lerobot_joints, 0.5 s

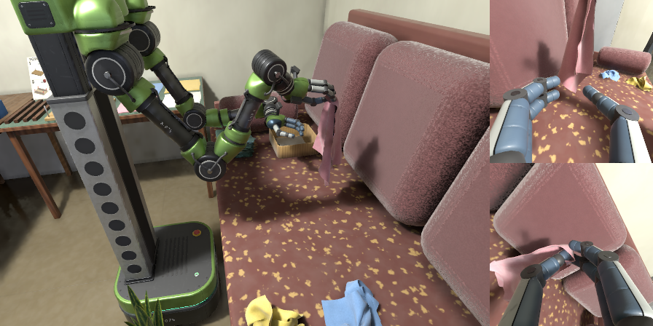R joints 6 29 124 26 -113 31, 683 -221 1121, 97 1 -26, 23 -53 82, 0, tips 0 -6 146, 12 5 148, -12 2 147. L joints -5 19 81 86 -95 13, 634 -51 914, 51 -85 -11, -86 -51 -1, 34, tips 0 26 146, 12 -25 147, -12 -25 146. Torso joints 519. Base. Camera 322 -1043 1454, 9 83 -55, 99 -14 -5
{"right_j1.pos": 5.7, "right_j2.pos": 28.7, "right_j3.pos": 124.4, "right_j4.pos": 26.3, "right_j5.pos": -113.3, "right_j6.pos": 31.2, "right_grip.pos": 0, "right_thumb_x.pos": 0.0, "right_thumb_y.pos": -6.0, "right_thumb_z.pos": 145.5, "right_index_x.pos": 11.5, "right_index_y.pos": 4.8, "right_index_z.pos": 147.6, "right_middle_x.pos": -11.5, "right_middle_y.pos": 1.7, "right_middle_z.pos": 146.8, "left_j1.pos": -5.1, "left_j2.pos": 18.8, "left_j3.pos": 81.2, "left_j4.pos": 85.8, "left_j5.pos": -95.1, "left_j6.pos": 13.3, "left_grip.pos": 27, "left_thumb_x.pos": 0.0, "left_thumb_y.pos": 26.2, "left_thumb_z.pos": 145.6, "left_index_x.pos": 11.5, "left_index_y.pos": -25.4, "left_index_z.pos": 146.7, "left_middle_x.pos": -11.5, "left_middle_y.pos": -25.3, "left_middle_z.pos": 146.5, "t1.pos": 518.6, "forward.pos": 0.0, "left.pos": 0.0, "turn_left.pos": 0.0}

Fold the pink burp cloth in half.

{"right_j1.pos": 5.7, "right_j2.pos": 28.7, "right_j3.pos": 124.4, "right_j4.pos": 26.2, "right_j5.pos": -113.3, "right_j6.pos": 31.2, "right_grip.pos": 0, "right_thumb_x.pos": 0.0, "right_thumb_y.pos": 21.3, "right_thumb_z.pos": 128.3, "right_index_x.pos": 11.5, "right_index_y.pos": -18.9, "right_index_z.pos": 134.7, "right_middle_x.pos": -11.5, "right_middle_y.pos": -19.9, "right_middle_z.pos": 134.5, "left_j1.pos": -5.1, "left_j2.pos": 18.8, "left_j3.pos": 81.2, "left_j4.pos": 85.8, "left_j5.pos": -95.1, "left_j6.pos": 13.3, "left_grip.pos": 28, "left_thumb_x.pos": 0.0, "left_thumb_y.pos": 26.6, "left_thumb_z.pos": 145.8, "left_index_x.pos": 11.5, "left_index_y.pos": -25.4, "left_index_z.pos": 146.8, "left_middle_x.pos": -11.5, "left_middle_y.pos": -26.1, "left_middle_z.pos": 146.5, "t1.pos": 518.6, "forward.pos": 0.1, "left.pos": 0.0, "turn_left.pos": 0.0}
